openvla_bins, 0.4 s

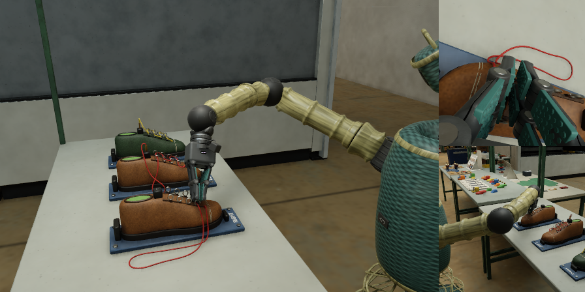R -60 138 1043, -3 95 -31, -93 -14 -35, 6. Camera 1426, -1 -94 -35

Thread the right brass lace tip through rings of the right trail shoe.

125 127 136 150 132 137 0
